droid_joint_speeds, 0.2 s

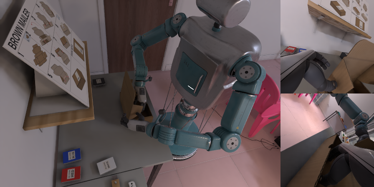R joints 49 37 -70 114 43 -52 -13, 431 -49 18, 28 -2 -96, 20 98 4, 57, tips 12 11 124, 20 80 125, 4 84 125. L joints 36 29 -31 93 81 -46 27, 533 55 131, -18 -87 -46, -98 21 -1, 47, tips 14 -13 123, 21 -76 125, 4 -76 125. Torso joints 280. Base. Camera 776 473 822, -38 -56 -73, -87 48 9

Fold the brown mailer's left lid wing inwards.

[0.00, 0.00, 0.00, 0.00, 0.00, 0.00, 0.00, 0.39, 0.000, 0.000, 0.000, 0.000, 0.000, 0.000, 0.000, 0.000, 0.000, -0.01, -0.08, -0.08, 0.07, -0.20, 0.06, 0.17, 0.53, 0.000, -0.024, 0.005, 0.000, 0.015, 0.000, 0.000, 0.010, 0.000, 0.000, 0.000, 0.000, 0.00]
